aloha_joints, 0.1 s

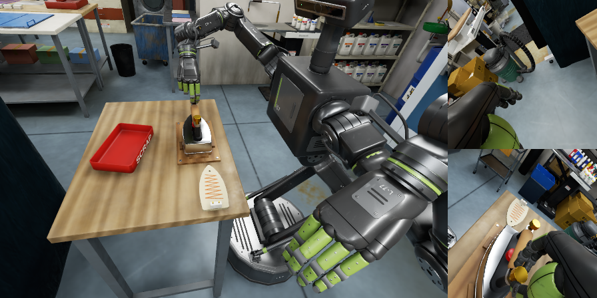R joints 134 53 -125 109 -38 58 130, 395 -153 1011, 0 0 -100, 3 100 0, 19, tips 15 30 124, 24 64 125, 6 64 124, -10 40 60, -21 40 54. L joints -25 77 84 120 87 -115 27, 269 479 1099, 1 0 -100, -97 -26 -1, 96, tips 15 12 123, 21 -106 124, 4 -106 125, -13 -107 122, -28 -104 102. Torso joints 337. Base. Camera 462 597 1406, -20 -73 -65, -98 20 6
[-0.433, 1.343, 1.472, 2.095, 1.511, -2.006, 0.466, 1.00, 0.015, 0.012, 0.123, 0.021, -0.106, 0.124, 0.004, -0.106, 0.125, -0.013, -0.107, 0.122, -0.028, -0.104, 0.102, 2.333, 0.920, -2.177, 1.910, -0.664, 1.006, 2.271, 0.19, 0.015, 0.030, 0.124, 0.024, 0.064, 0.125, 0.006, 0.064, 0.124, -0.010, 0.040, 0.060, -0.021, 0.040, 0.054, 0.337, 0.000, 0.000, 0.000]

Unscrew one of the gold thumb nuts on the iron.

[-0.434, 1.343, 1.472, 2.095, 1.511, -2.006, 0.465, 1.00, 0.015, 0.012, 0.123, 0.021, -0.106, 0.124, 0.004, -0.106, 0.125, -0.013, -0.107, 0.122, -0.028, -0.104, 0.102, 2.223, 0.865, -2.082, 1.793, -0.588, 1.186, 1.995, 0.04, 0.016, 0.046, 0.119, 0.023, 0.058, 0.123, 0.006, 0.058, 0.122, -0.010, 0.041, 0.058, -0.021, 0.040, 0.053, 0.337, 0.000, 0.000, 0.000]
